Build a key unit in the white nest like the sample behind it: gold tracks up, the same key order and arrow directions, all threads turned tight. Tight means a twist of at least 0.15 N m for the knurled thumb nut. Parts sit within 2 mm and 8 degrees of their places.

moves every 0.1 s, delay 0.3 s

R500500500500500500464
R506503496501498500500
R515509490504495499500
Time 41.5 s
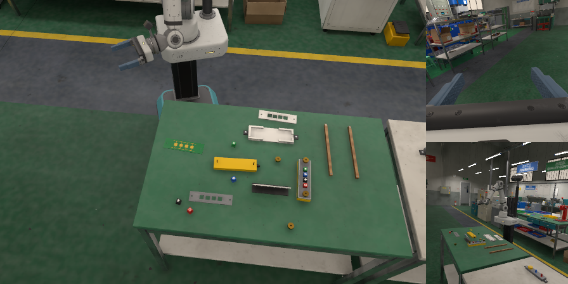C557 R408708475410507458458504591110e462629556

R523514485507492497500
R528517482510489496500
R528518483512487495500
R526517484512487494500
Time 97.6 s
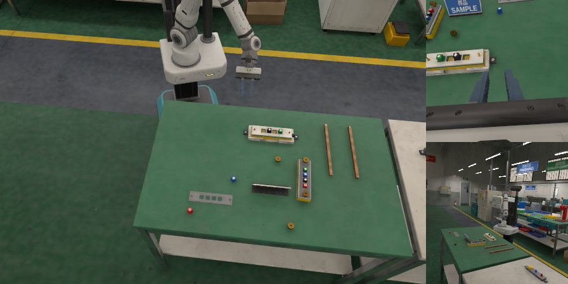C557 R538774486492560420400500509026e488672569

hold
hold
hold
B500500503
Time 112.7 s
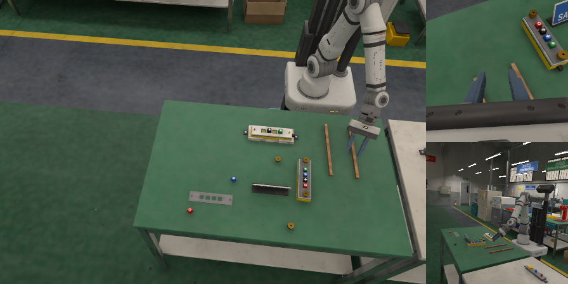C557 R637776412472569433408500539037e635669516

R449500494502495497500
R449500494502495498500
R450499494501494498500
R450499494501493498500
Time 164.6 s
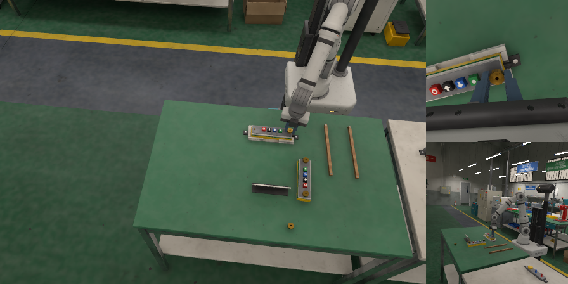C557 R586792452499600500588501452023e619671514

R500500500500556500500
R500500500500556500500
R500500500500556500500
R500500500500556500500
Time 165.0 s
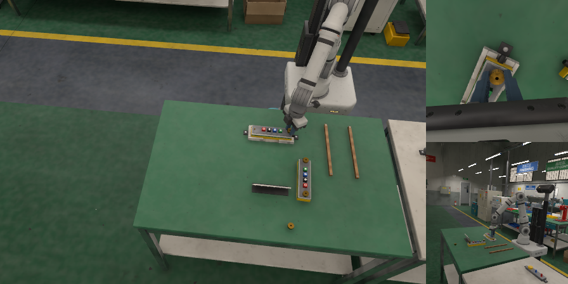C557 R586792452499600500523500403023e619671513

R500500500500556500500
R500500500500556500500
R500500500500556500500
R500500500500556500500
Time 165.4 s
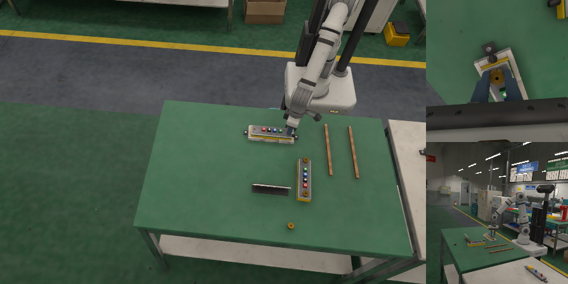C557 R586792452499600500443500418023e619671513

R500500500500556500500
R500500500500552500510
R500500500500532500508
R500500500500512500500
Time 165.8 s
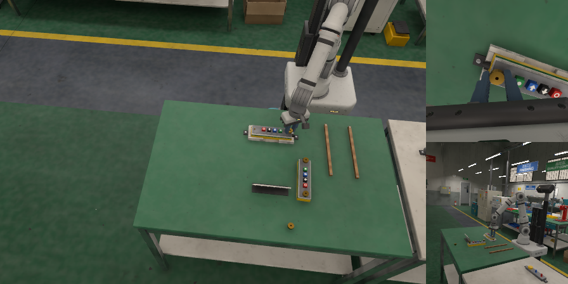C557 R586792452499600500401499487023e619671513

hold
R500500500500496500500
R500500500500476500500
R500500500500456500500
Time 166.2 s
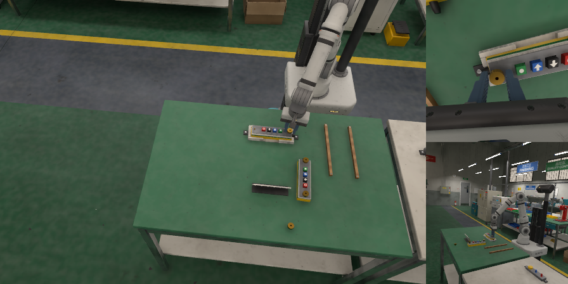C557 R586792452499600500404499527031e619671513

R500499500500446500500
R500499501500444500500
R500500500500444500500
R500500500500444500500
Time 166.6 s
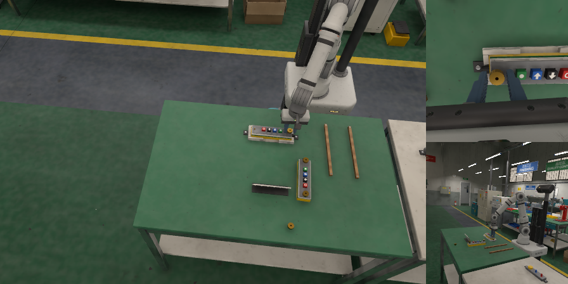C557 R586792452499600500401499483031e619671513

R500500500500444500500
R500500500500444500500
R500500500500444500500
R500500500500444500500
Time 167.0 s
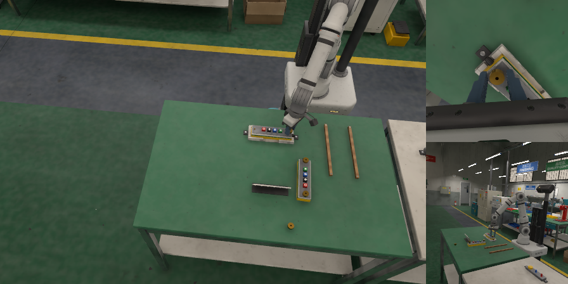C557 R586792452499600500447500415031e619671514

R500499501500444500500
R500500500500445500500
R500500500501445500500
R500500500501444500500
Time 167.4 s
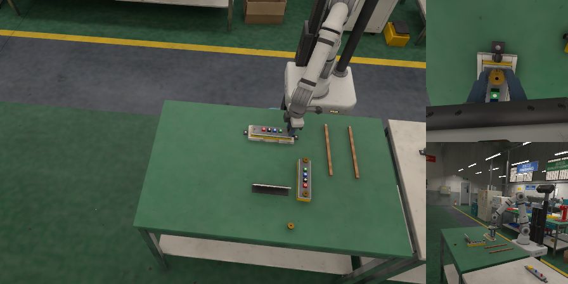C557 R586792452499600500527500404031e619670514

R500500500500444500500
R500500500500444500500
R500499500500444500500
R500499500500444500500
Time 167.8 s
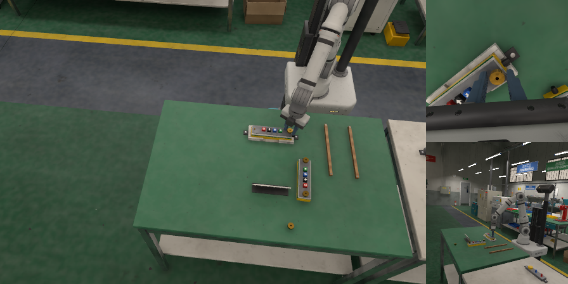C557 R586792452499600500590501456031e619671513

R500500500500444500500
R500500500500444500500
R500500500500444500500
R500500500500444500500
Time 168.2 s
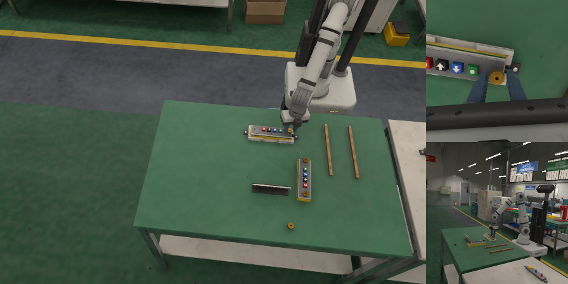C557 R586792452499600500593500537031e619671513

R500500500500444500500
R500499500500444500500
R500499500500445500500
R500500500500445500500
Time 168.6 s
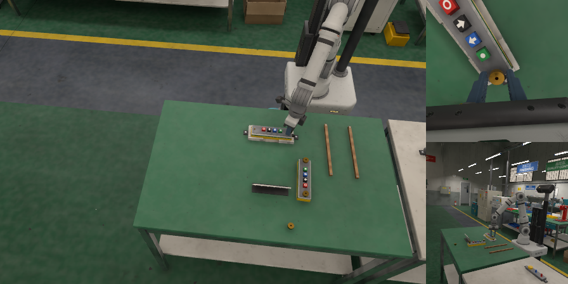C557 R586792452500600500535500594031e619671513

R500500500500444500500
R500500500499447500500
R500500500499467500500
hold
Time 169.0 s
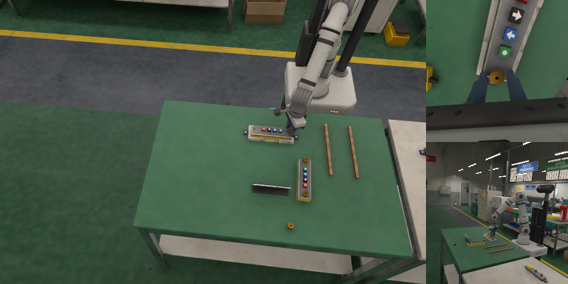C557 R586792452499600500454499589031e619671513

hold
R500500501500500500469
hold
hold
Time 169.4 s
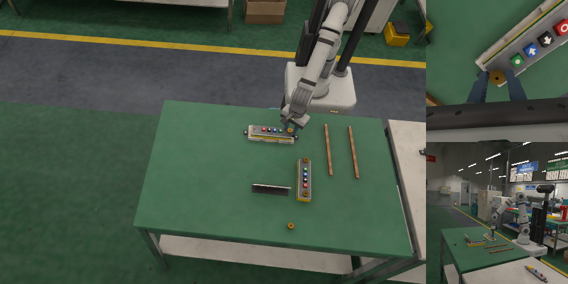C557 R586792452499600500423500564031e619670514

hold
hold
hold
R500500500500523500500
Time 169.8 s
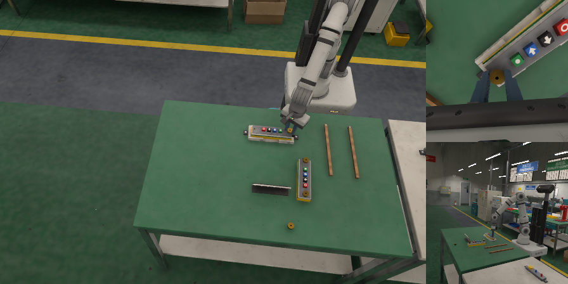C557 R586792453499600500423500564023e619670514

R500500500500547500500
R500500500500555500500
R500500500500555500500
R500500500500556500500
R500500500500556499500
